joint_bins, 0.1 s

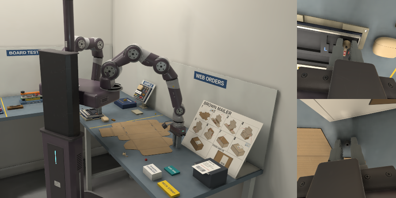R joints 67 51 47 64 -1 18 -35, 216 -550 17, -1 0 -100, -50 -87 1, 20. L joints -9 48 34 106 -9 -16 -13, 354 135 44, 11 -6 -99, -49 -87 0, 17. Torso joints 824. Base. Camera -1155 -1071 742, 85 45 -29, 48 -88 4

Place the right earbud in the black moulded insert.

128 128 128 128 128 128 128 54 128 129 127 127 128 131 128 28 128 128 128 128
